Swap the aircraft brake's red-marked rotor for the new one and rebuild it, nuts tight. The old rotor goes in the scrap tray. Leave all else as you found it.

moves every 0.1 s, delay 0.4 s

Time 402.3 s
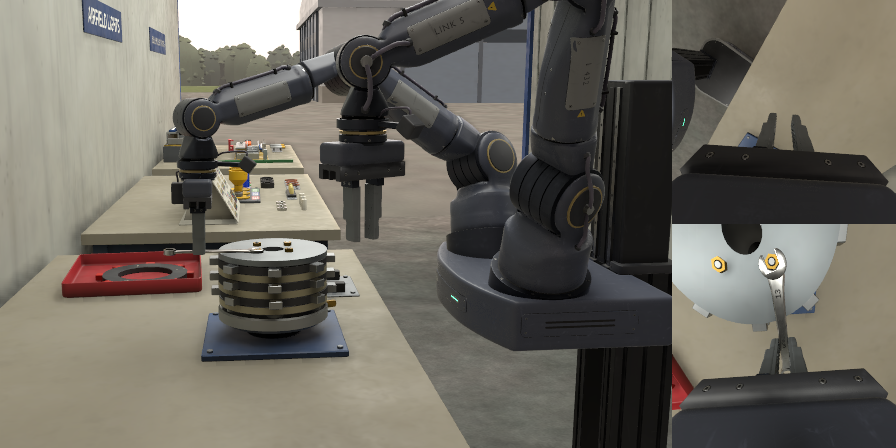C510 R440575595499600497507497400012e508494633 L509554517500600500420500441021e581464522

R523500531503525496500
R524501527503522495500
R523501523504517495500
R519501518504510495500
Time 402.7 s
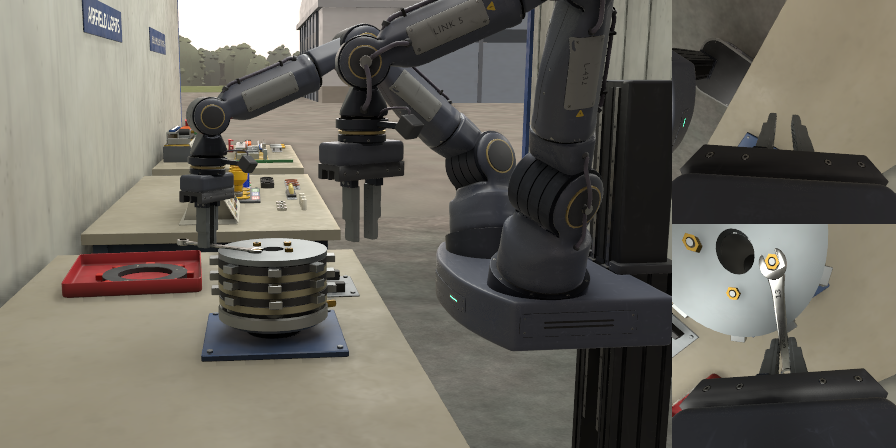C510 R442575609497600497455496411012e513486638 L509554517500600500420500441021e582464523

hold
hold
hold
R506502504503496494500
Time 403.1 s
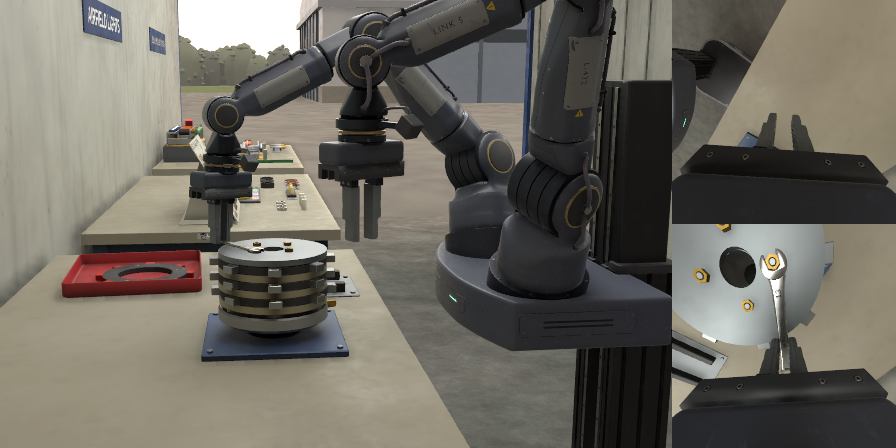C510 R447575615495600498429495429012e518481639 L509554517500600500420500441021e582463523

R499502498503492494500
R498502497
R498501499
R494500504
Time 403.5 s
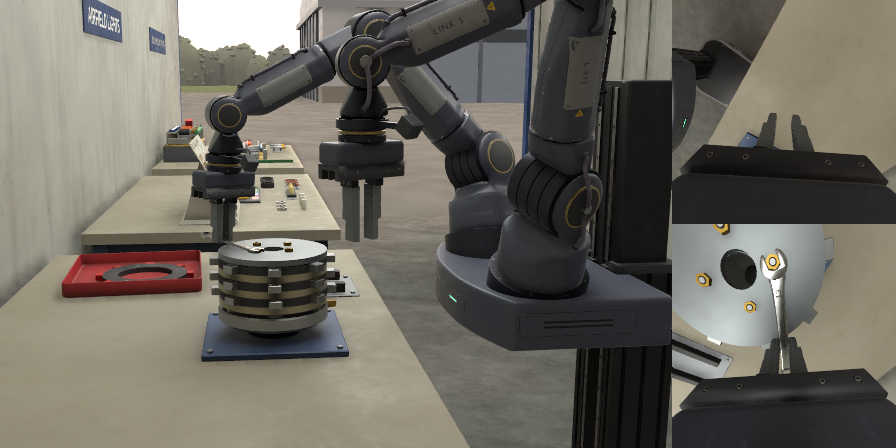C510 R447575616496600498428496431012e518480639 L509554517500600500420500441021e582463523

R489498508
R492491503500494501500
R498486494500485501500
R502489482500470500500
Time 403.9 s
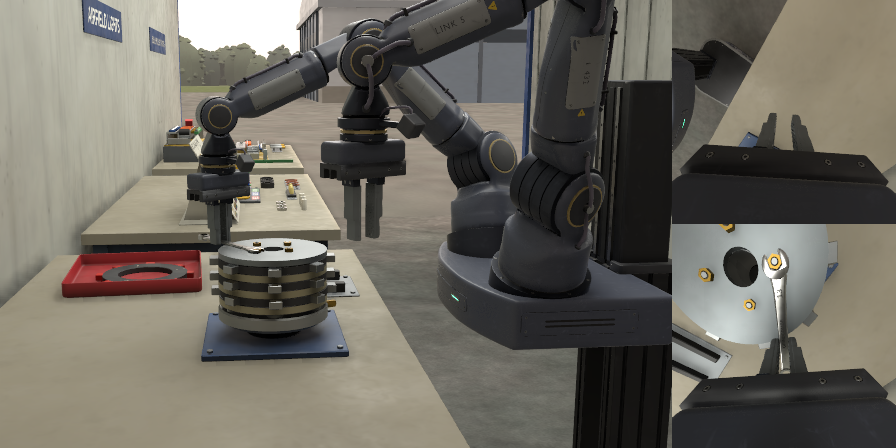C510 R446575615501600500432501427012e515485638 L509553518500600500419500441021e581464523

R501495474500457500500
R500499471500451500500
R500499471499450500500
R500499471499451499500
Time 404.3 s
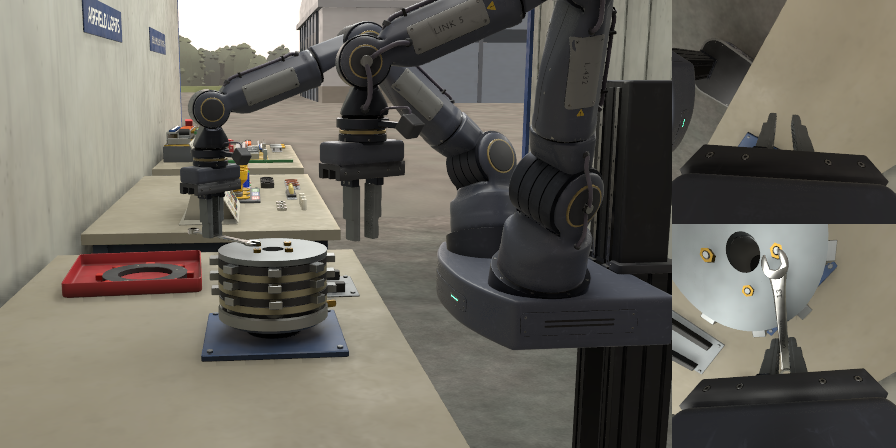C510 R443571614500600501445500416012e513486638 L509553517500600500420500441021e581464522

R500500472500452500500
R500503478500462500500
R501504485499474500500
R501503493499486500500
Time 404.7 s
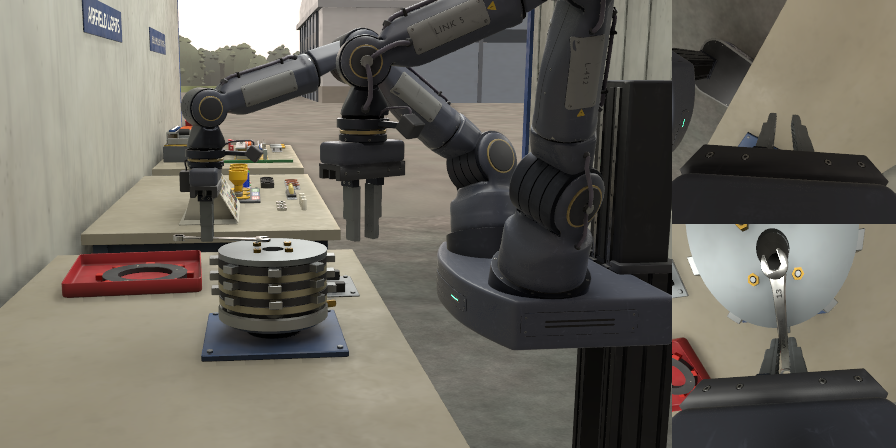C510 R443571601500600500516500401012e511490636 L509553517500600500420500441021e581464522

hold
hold
R501498501500500500500
hold
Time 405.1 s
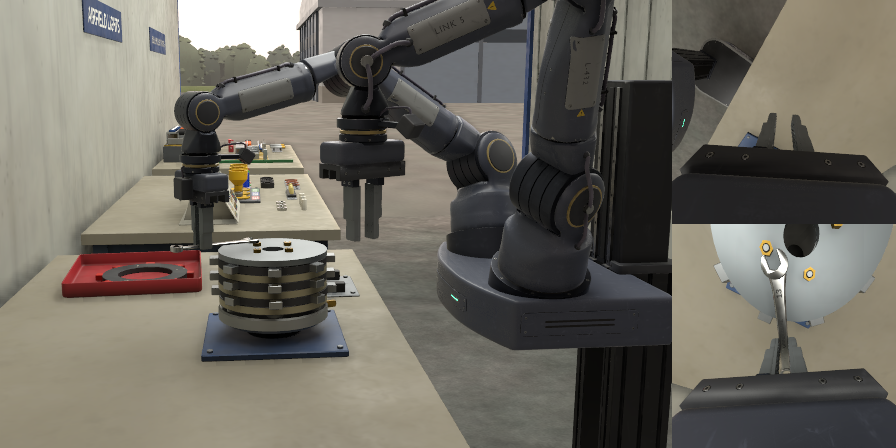C510 R442573592500600500563500422012e508495633 L509553517500600500420500441021e581464522

R501499501
hold
hold
R503503500500499500500
R505506499500497500500
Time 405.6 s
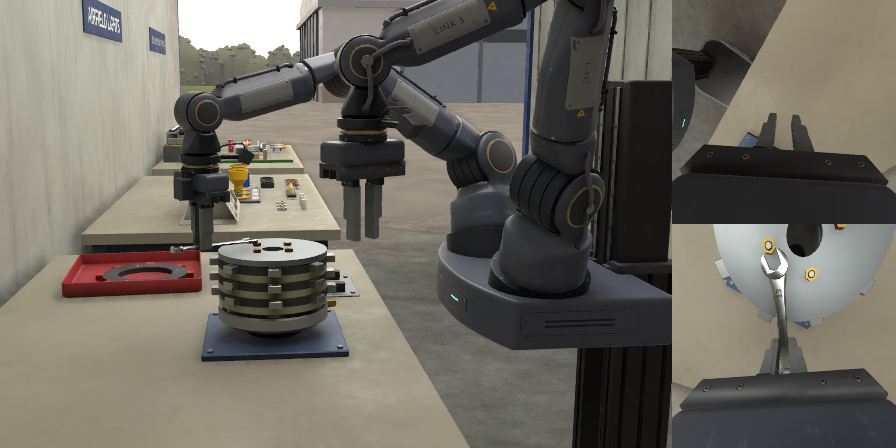C510 R442572592500600500564500423012e507495632 L509553517500600500420500441021e581464522

R505505500
R504503504
R504501507
R506500508
R508500510
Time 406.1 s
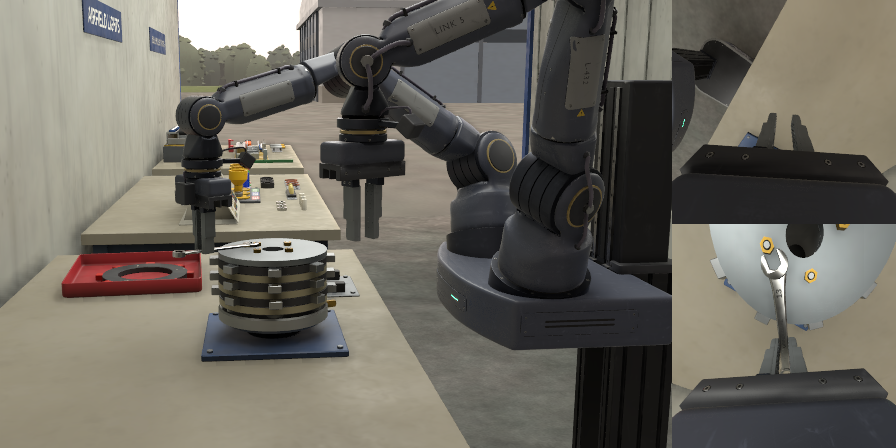C510 R443575591500600500566500425012e507495632 L509553517500600500420500441021e581464522

R507499508
R504499506
hold
hold
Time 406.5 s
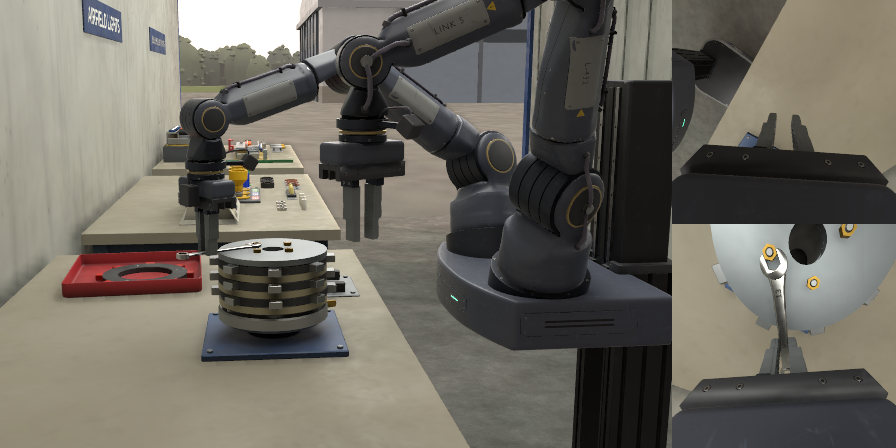C510 R445575593500600500566500425012e508494634 L509553517500600500420500441021e581464522

hold
R499499505501504500500
R496499509501509500500
R493500514500515499500
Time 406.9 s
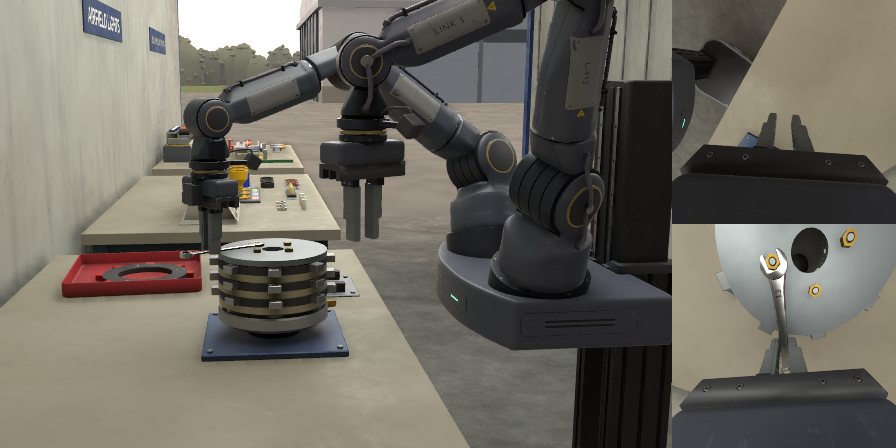C510 R445575595500600500566500425012e509492635 L509553517500600500420500441021e581464522

R491500518500520499500
R490500526501527500500
R491499532501533500500
R494499536501536500500
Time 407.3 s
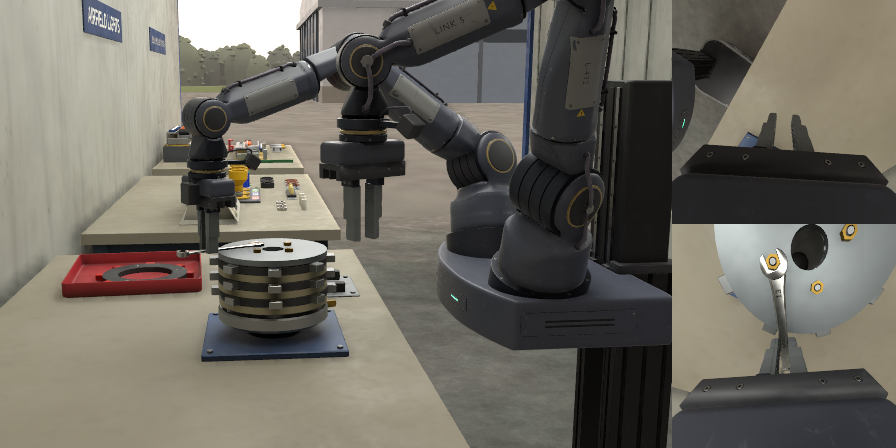C510 R444575597499600500559500419012e509492635 L509553517500600500420500441021e581464522

R499499536501535500500
R504499538502536499500
R508499538502536499500
R514500537502536498500e510487505
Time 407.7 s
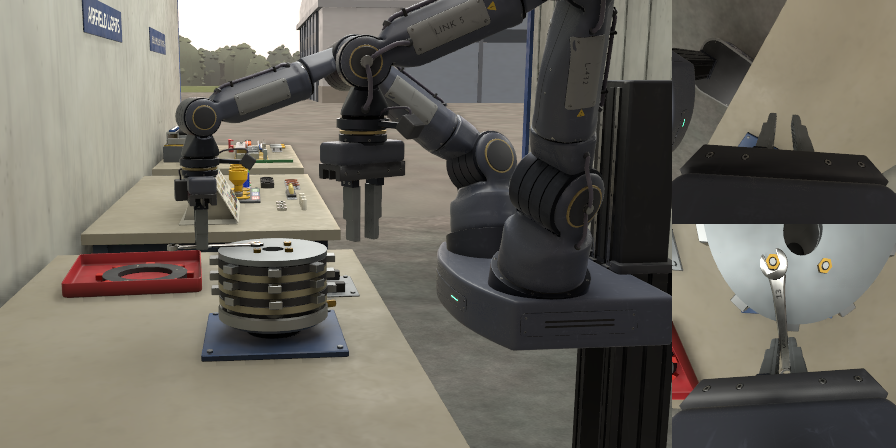C510 R439575606500600499519499402012e508492638 L509553517500600500420500441021e581464522

R519500536502537498500
R524500533502536498500
R528500530501535497500
R533500526501536497500
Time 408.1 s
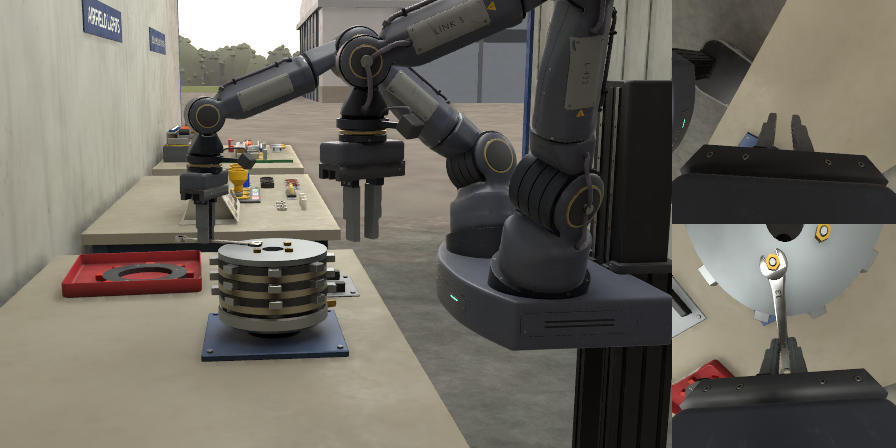C510 R440575620498600499466498406012e510488643 L509553517500600500420500441021e581464522

R536500522501536497500
R539500517501535496500
R542500512500535495500
R544500506500536495500
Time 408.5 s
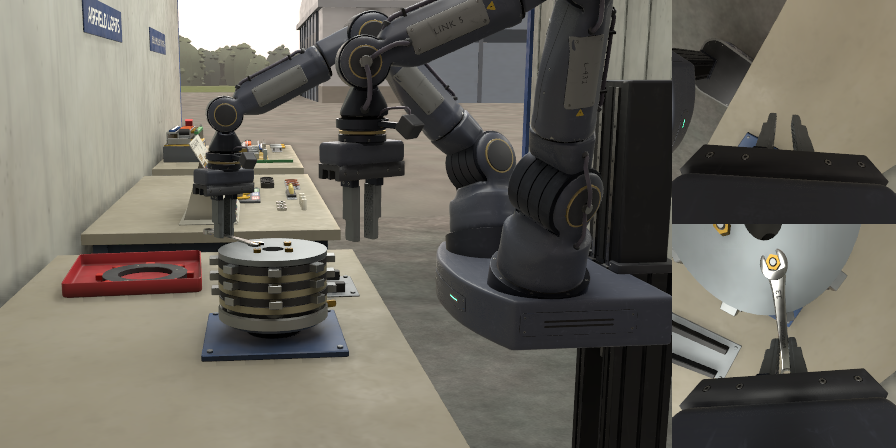C510 R448575631497600499422497438012e517480645 L509554517500600500420500441021e581464523

R544500501500535495500
R544501495499535495500
R542501490499533495500
R539501486499530495500
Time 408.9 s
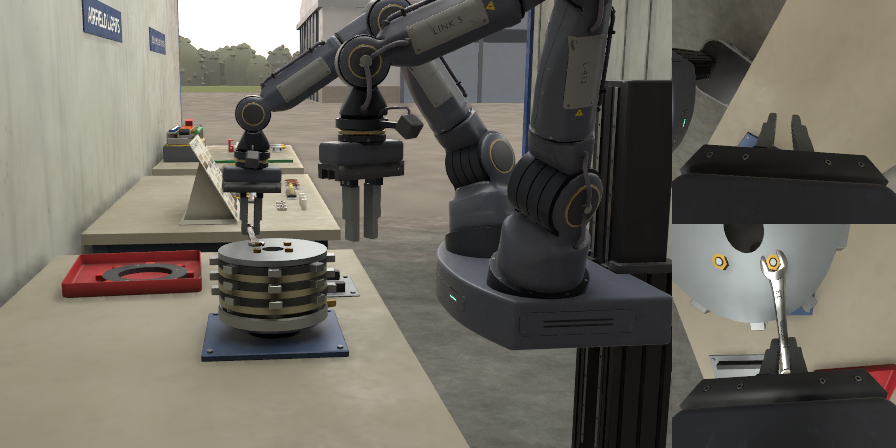C510 R460575637496600500401496487012e527473644 L509553517500600500420500441021e581463523

R534501484498525495500
R530501483498522495500
R526500483498517495500
R520500486498510495500
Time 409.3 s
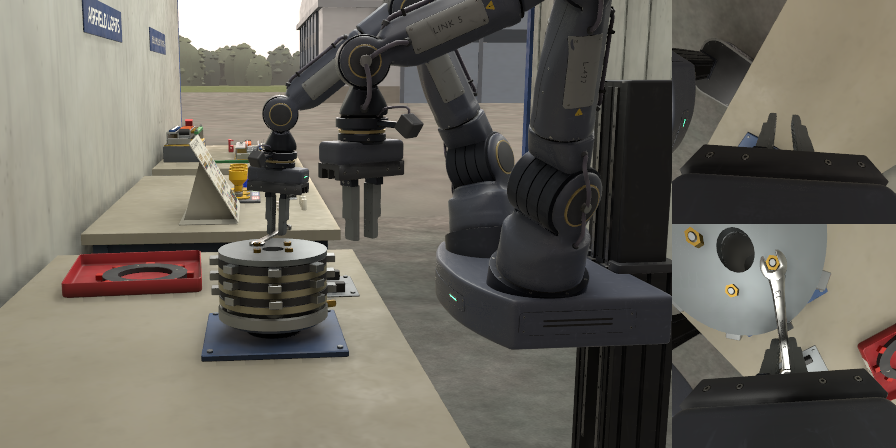C510 R472575636496600501407496537012e536468640 L509553518500600500420500441021e582463523

hold
hold
R506501497498496495500
R499501503498492495500
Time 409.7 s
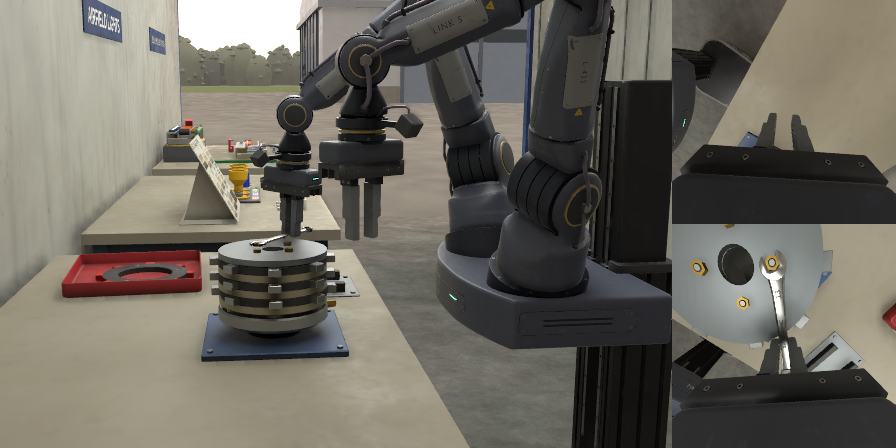C510 R479575632496600502422496562012e542466635 L509553518500600499420500441021e582463523

R497500504
R499500504
R503500507
R505498512
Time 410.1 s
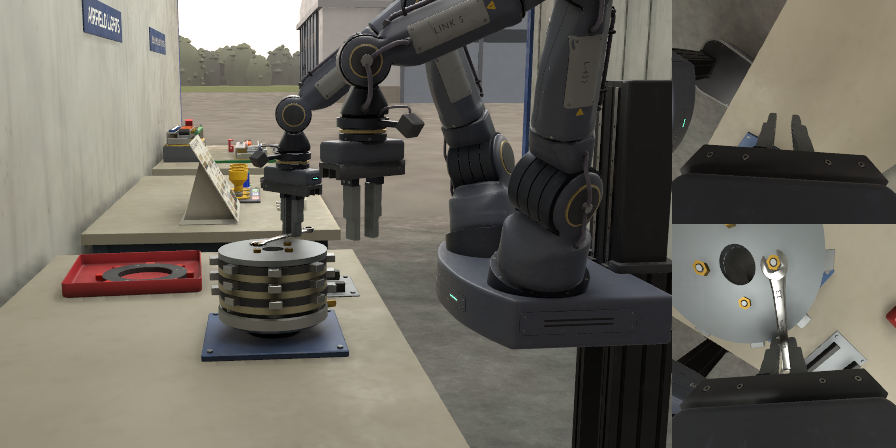C510 R479575632499600501421498561012e541466635 L509553518500600500420500441021e582463523

R502491509500496500500
R496485502500488500500
R486488495500473500500
R478496491500460500500
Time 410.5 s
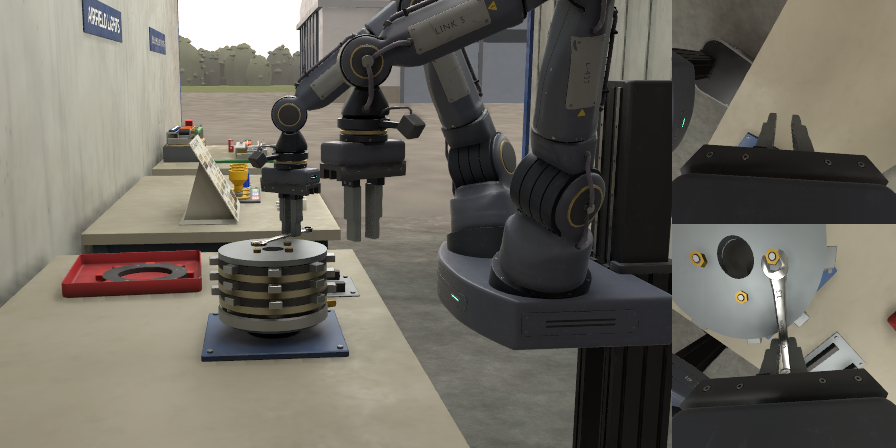C510 R479575635501600500419500558012e539467637 L509553517500600500420500441021e581464522

R474500490499454500500
R473500490499452501500
R473499490499452501500
R474499490500452500500
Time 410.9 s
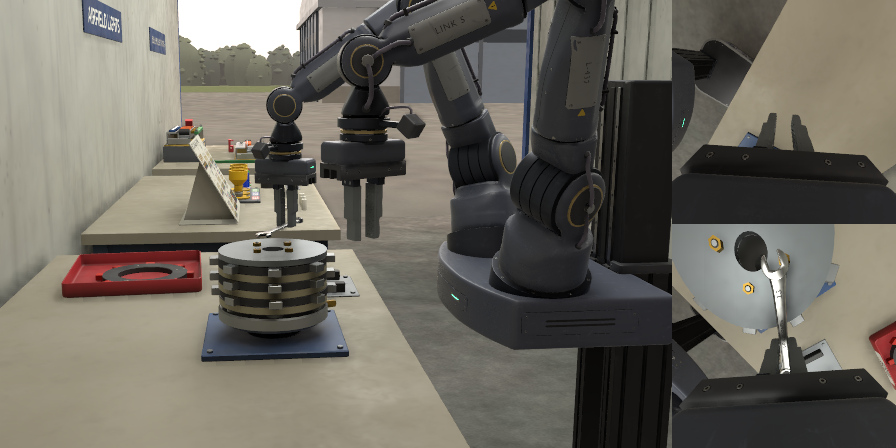C510 R475571635501600501405501531012e539466640 L509553517500600500420500441021e581464522

R473499490500452500500
R474500490499455500500
R480502492499464500500
R487504495500474501500
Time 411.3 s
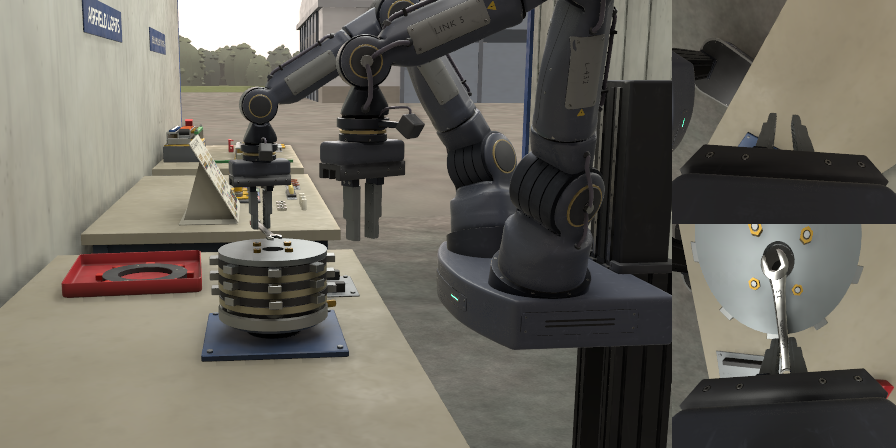C510 R462571630500600500408501460012e529471643 L509553517500600500420500441021e581464522

R495503498500488501500
R499500500
hold
R501499501500500500500
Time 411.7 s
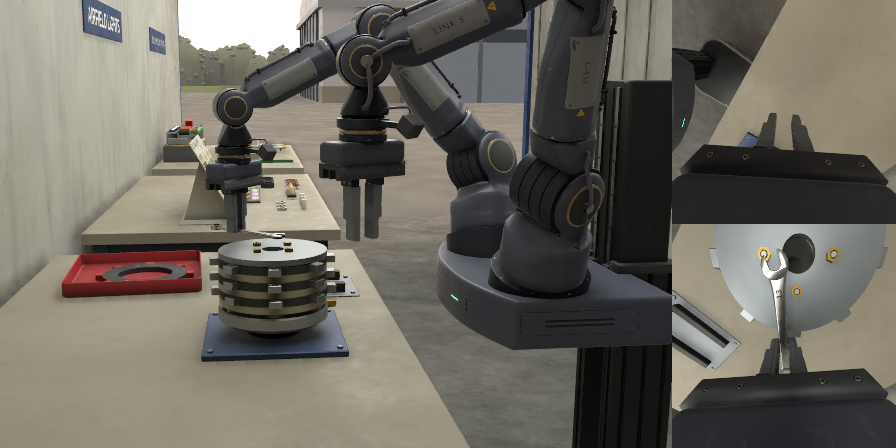C510 R452572626501600501448501415012e520478645 L509553517500600500420500441021e581464522

hold
hold
hold
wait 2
R500503498499498500500
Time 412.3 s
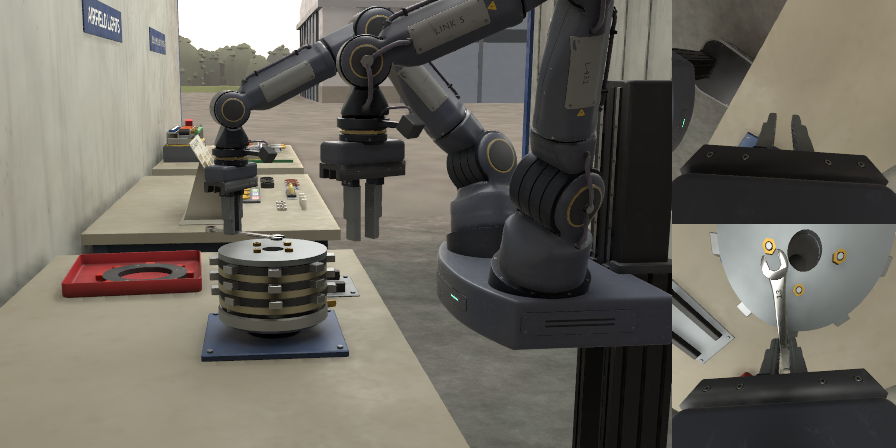C510 R451572626500600501454501411012e519479645 L509553517500600500420500441021e581464522

R500506496499497500500
R502506497499498500500
R506504498
R508501499
R509499499
R510499498
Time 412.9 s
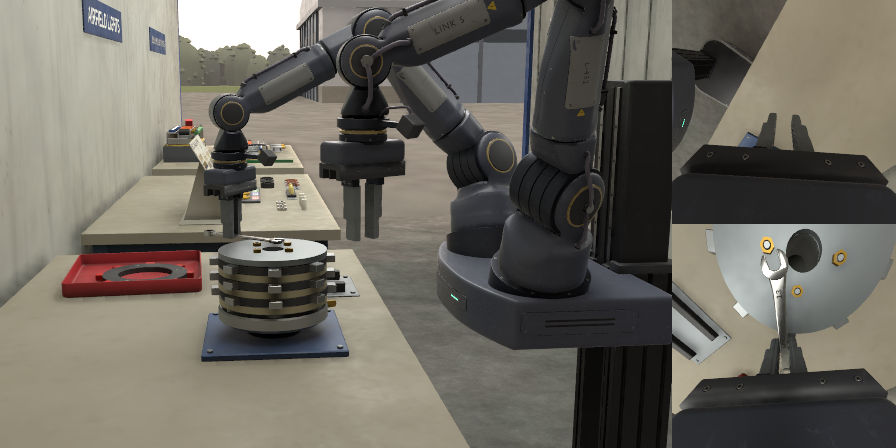C510 R451574624500600500456500410012e518480645 L509553517500600500420500441021e581464522

R508499499
R506499499
hold
hold
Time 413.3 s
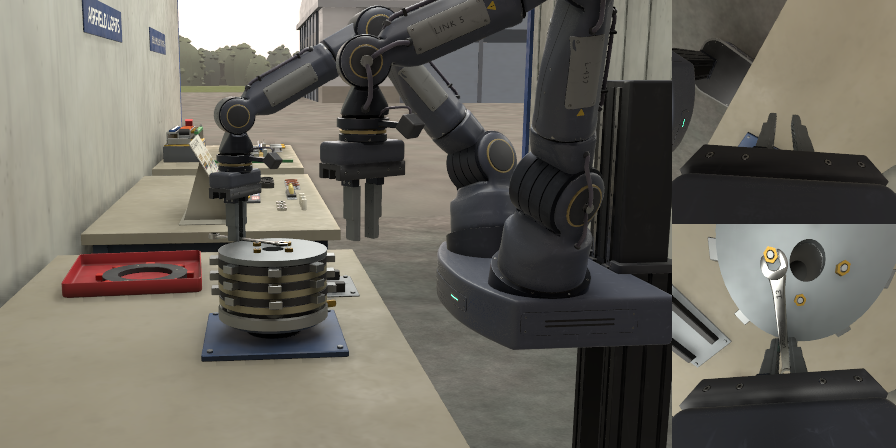C510 R453575624499600500457499410012e519478645 L509553517500600500420500441021e581464522

hold
R504499504500504499500
R506499508500509499500
R509499513500514500500
R513499516500520500500
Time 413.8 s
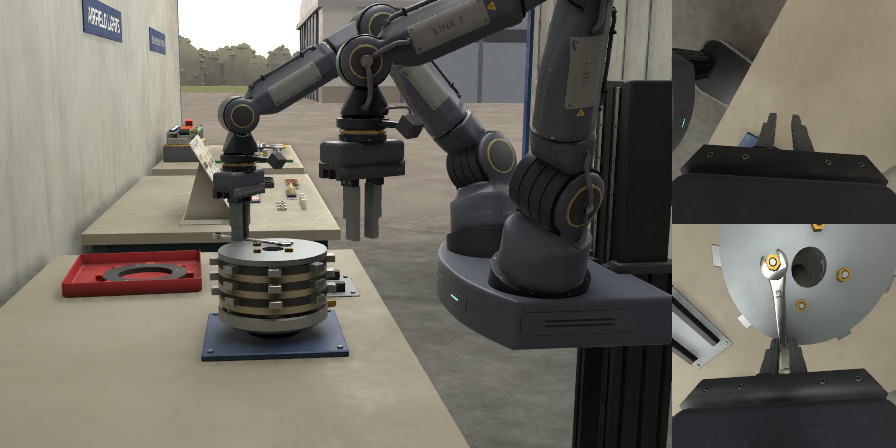C510 R455575624499600500457499410012e520477646 L509553517500600500420500441021e581464522

R519499520500526499500
R525499522500532499500
R530499520500535499500
R533499516500535498500
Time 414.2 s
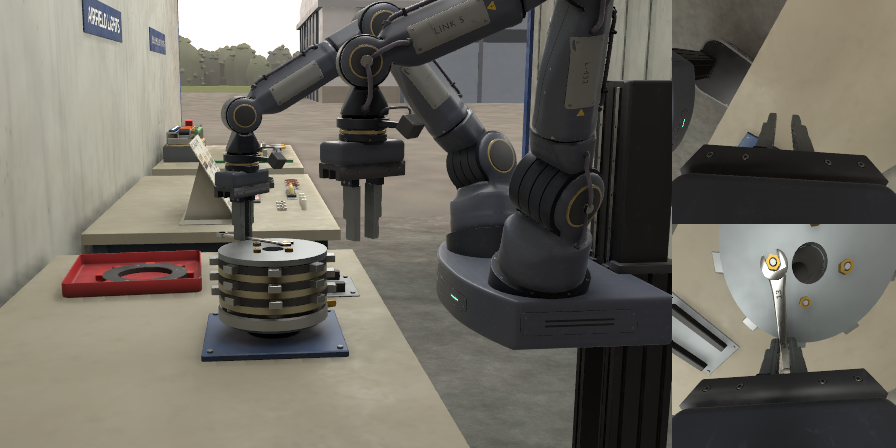C510 R456575627499600500445499417012e522476646 L509553517500600500420500441021e581464522

R535499512500535497500
R537499508500536497500
R539499503500536498500e523490491
R539499498499536498500e524491489
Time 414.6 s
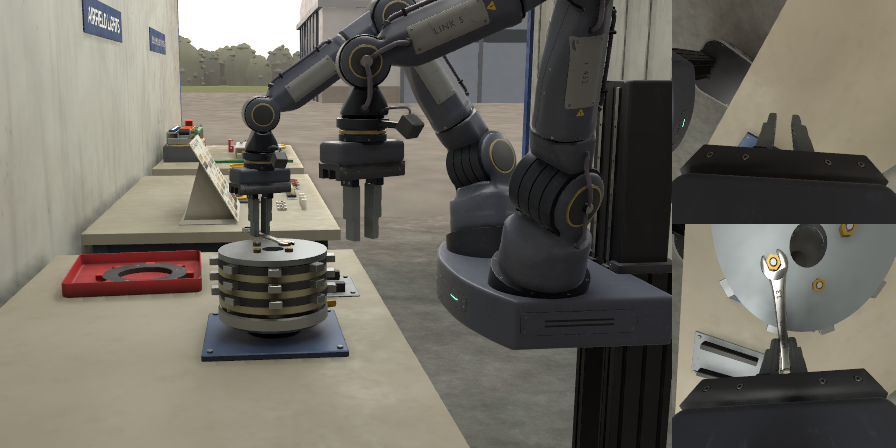C510 R465575635498600500414498450012e529471648 L509553517500600500420500441021e581464522

R538499492499535497500e522493488
R538499487499535497500
R535499483499533497500
R532499479499532497500
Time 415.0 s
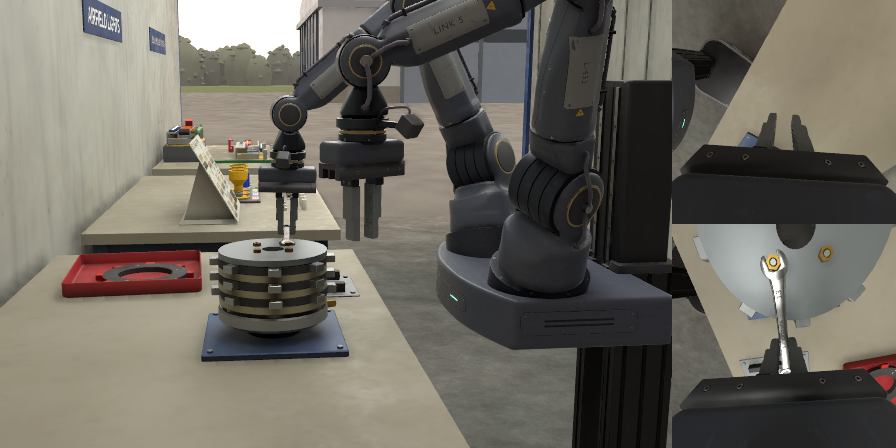C510 R478575639497600500400497502012e539465646 L509553518500600500420500441021e581464522

R527500478498528498500
R523500477498524498500
R519499478498520498500
R515499480497516497500
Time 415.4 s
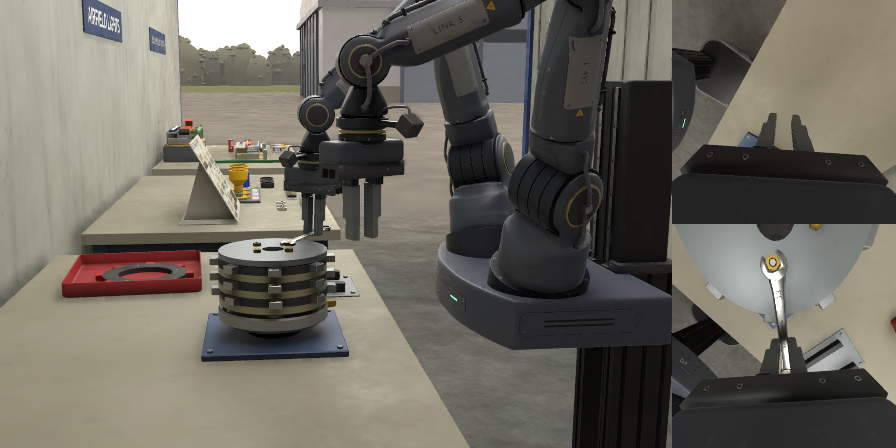C510 R490575635497600501415497553012e549462639 L509553518500600499420500441021e581464523

R511499484497510497500
hold
hold
hold
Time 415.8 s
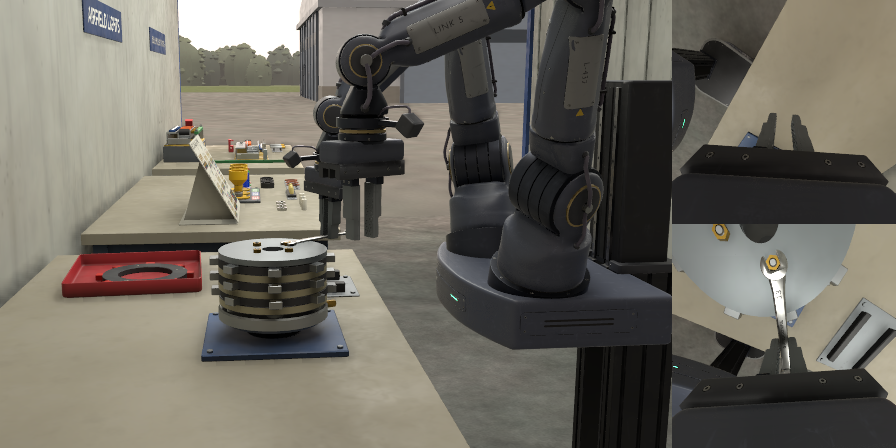C510 R497575629497600503441496580012e556463632 L509553518500600499420500441021e581464523

R502500498498495499500
R498500505498491499500
R497499506
R499499504499497499500
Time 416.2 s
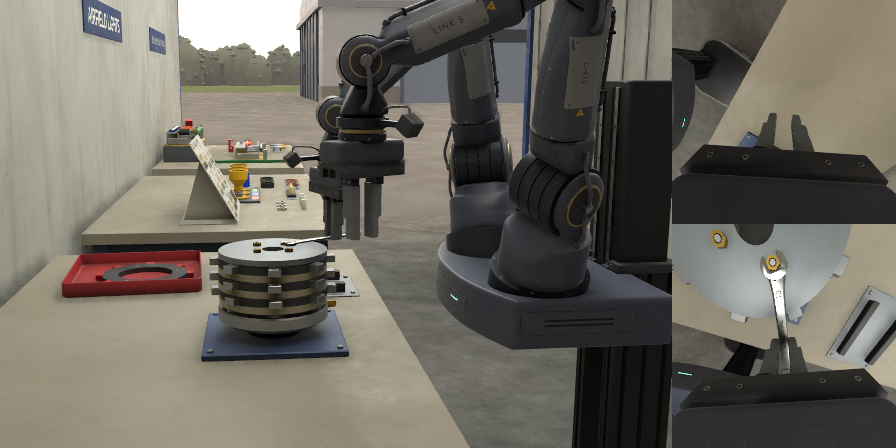C510 R499575627499600502448497585012e557463630 L509553518500600499420500441021e581464522

R505498507
R509496511
R503490510500494500500
R491487509500485500500
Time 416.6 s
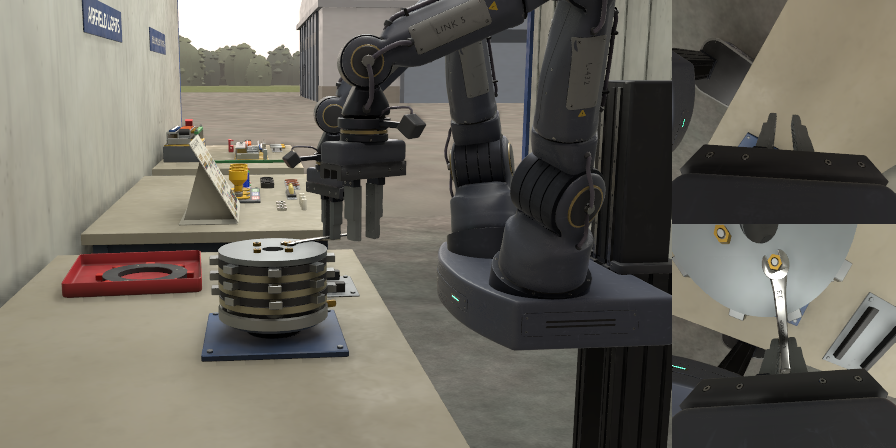C510 R498575628500600501442499581012e555463633 L509553517500600500420500441021e581464522

R473490512500470500500
R460497516500457500500
R455499519500450501500
R458500519500451501500
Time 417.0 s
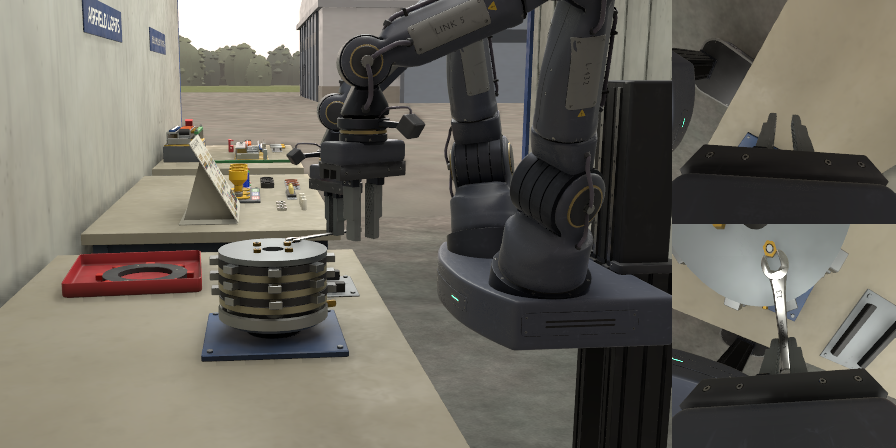C510 R500573632500600500439500579012e557461636 L509553517500600500420500441021e581464522

R468502515499462501500
R480504509499477500500
R491503504500489501500
hold
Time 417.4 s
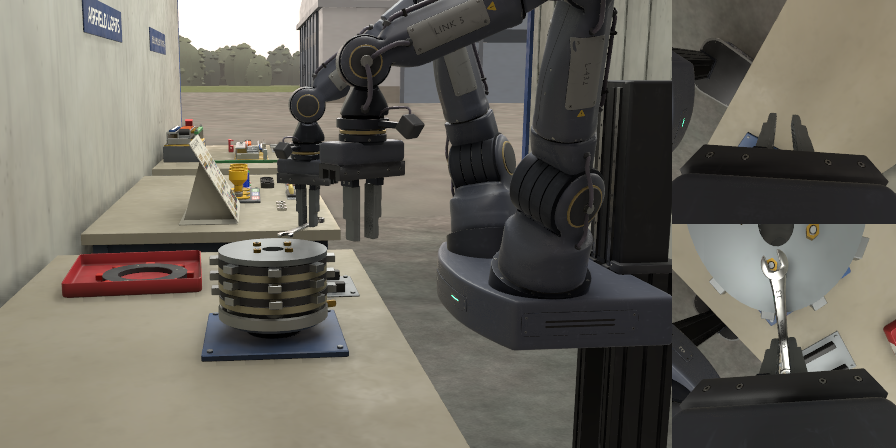C510 R484571638500600500405500531012e545463644 L509553517500600500420500441021e581464522

R501499500
R501499500500500500500
hold
hold
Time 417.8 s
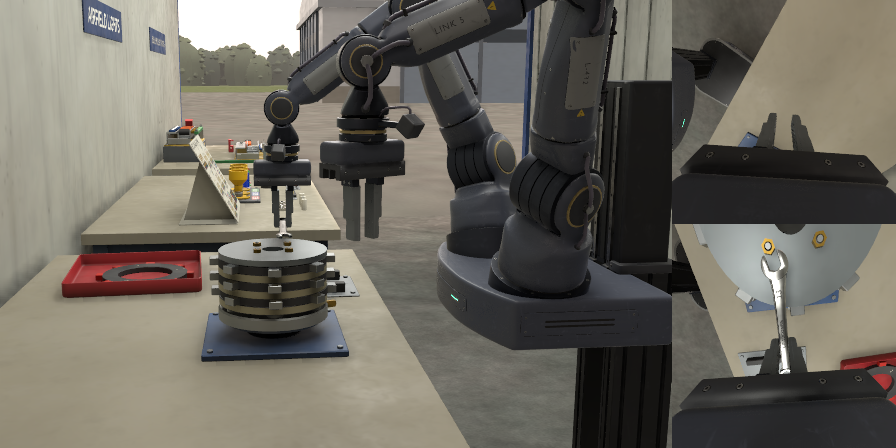C510 R474573643500600500400500491012e536467648 L509553517500600500420500441021e581464522

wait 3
R500504500500500499500
R500508499
R501506496
R504502492
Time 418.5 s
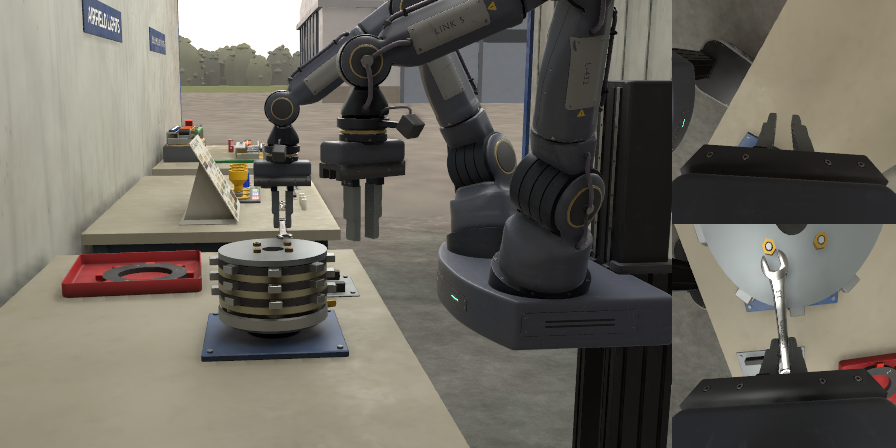C510 R474573642499600500400499491012e536467648 L509553517500600500420500441021e581464522

R505499490
R504499489
R503499495
R501499499
